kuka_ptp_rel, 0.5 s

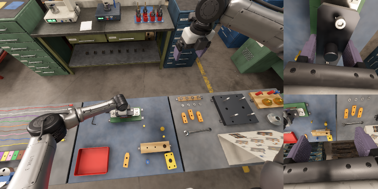R joints 108 49 -95 96 103 -97 48, 536 -275 1377, 0 0 -100, 0 -100 0, 94. L joints 64 21 -101 86 66 -69 -25, 484 66 956, 0 0 -100, 99 -11 0, 56. Torso joints 560. Base. Camera 223 -12 1690, 45 -9 -89, -19 -98 0

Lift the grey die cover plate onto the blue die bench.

R: PTP_REL {A1 -0.01, A2 -0.04, A3 0.00, A4 -0.08, A5 -0.03, A6 0.02, A7 -0.04}
L: PTP_REL {A1 2.24, A2 1.54, A3 1.25, A4 4.20, A5 1.25, A6 -2.88, A7 1.36}
L: GRIP(45.8)
